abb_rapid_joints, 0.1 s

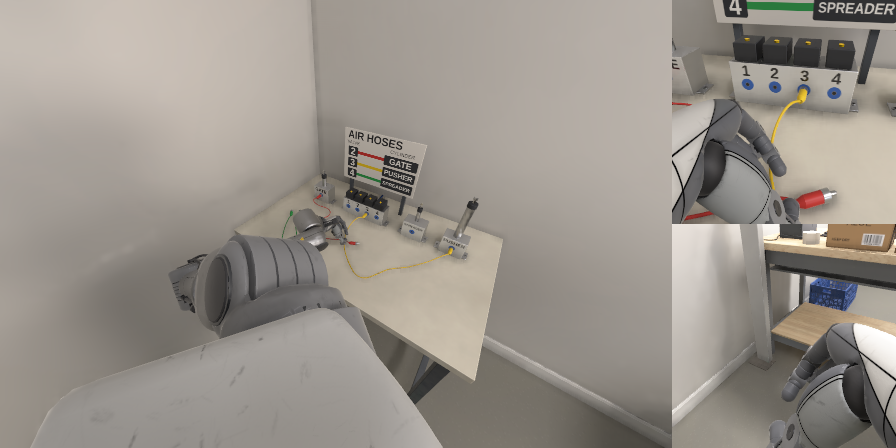R joints -6 31 -21 135 -1 -74 87, 505 -271 910, 37 44 -82, 77 -64 0, 10, tips 17 32 122, 18 70 124, 7 47 80, -11 44 72. L joints -36 40 22 110 31 -39 71, 340 681 838, 50 -24 -83, -44 -90 0, 12, tips 16 -31 122, 18 -71 124, 7 -47 80, -11 -43 71. Torso joints 777. Base. Head 70 41. Camera 80 81 1483, 25 71 -66, 94 -34 0
T_ROB_R: MoveAbsJ [-6.4,31.5,-20.9,135.0,-1.4,-74.4,87.4], vmax, fine, tool0;
T_ROB_R: g_MoveTo 10.2;
T_ROB_R: Set_thumb [16.6,31.8,121.7];
T_ROB_R: Set_index [17.9,69.8,123.5];
T_ROB_R: Set_middle [7.1,46.6,80.0];
T_ROB_R: Set_ring [-10.7,43.8,71.6];
T_ROB_L: MoveAbsJ [-35.7,40.0,21.9,109.5,30.8,-38.7,70.7], vmax, fine, tool0;
T_ROB_L: g_MoveTo 12.1;
T_ROB_L: Set_thumb [16.4,-30.7,122.5];
T_ROB_L: Set_index [18.1,-71.0,123.6];
T_ROB_L: Set_middle [6.9,-46.9,79.9];
T_ROB_L: Set_ring [-10.9,-43.4,70.9];
Set_torso [776.6];
Set_base [0.0,0.0,0.0];
Set_head [70.2,41.2];

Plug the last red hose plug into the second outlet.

T_ROB_R: g_MoveTo 10.5;
T_ROB_R: Set_thumb [16.0,31.3,121.7];
T_ROB_R: Set_index [17.4,70.4,123.5];
T_ROB_R: Set_middle [7.0,46.7,80.2];
T_ROB_R: Set_ring [-10.6,43.8,71.6];
T_ROB_L: MoveAbsJ [-35.2,39.7,21.6,109.4,30.3,-38.9,70.8], vmax, fine, tool0;
T_ROB_L: g_MoveTo 12.2;
T_ROB_L: Set_thumb [16.5,-30.6,122.5];
T_ROB_L: Set_index [17.6,-70.2,123.5];
T_ROB_L: Set_middle [6.9,-46.9,80.0];
Set_base [0.1,0.1,0.0];
Set_head [70.1,41.2];
